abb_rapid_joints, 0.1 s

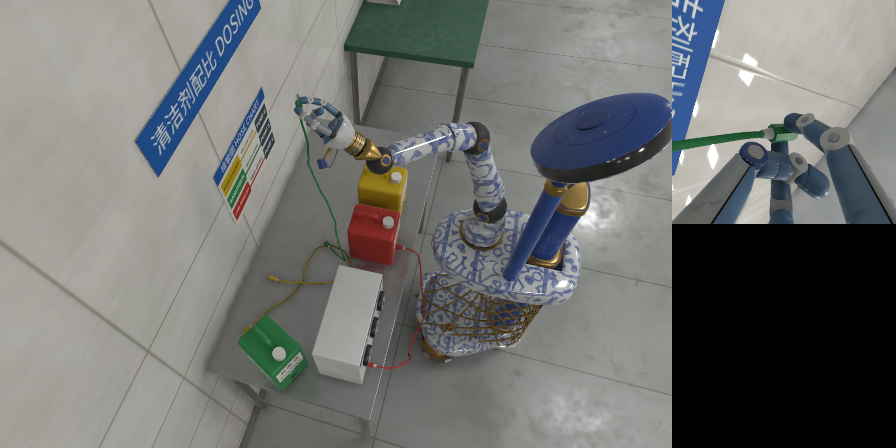R joints 19 16 68 74 29 -48 -63, 590 223 1714, 77 4 64, -64 -3 77, 22, tips 0 29 102, 13 1 149, -15 4 150. Torso joints 583. Base. Camera 202 1005 2559, 21 -49 -85, -96 -29 -8
MoveAbsJ [19.1,15.7,67.5,73.6,29.2,-47.5,-63.3], vmax, fine, tool0;
g_MoveTo 22.2;
Set_thumb [0.0,28.7,102.4];
Set_index [12.9,1.2,149.3];
Set_middle [-15.2,3.6,150.0];
Set_torso [582.9];
Set_base [0.0,0.0,0.0];

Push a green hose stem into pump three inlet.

MoveAbsJ [23.0,9.8,70.4,82.6,38.3,-53.4,-65.1], vmax, fine, tool0;
g_MoveTo 7.3;
Set_thumb [0.0,28.8,102.3];
Set_index [-1.8,0.1,143.4];
Set_middle [0.4,1.6,144.0];
Set_base [0.0,-0.1,0.0];
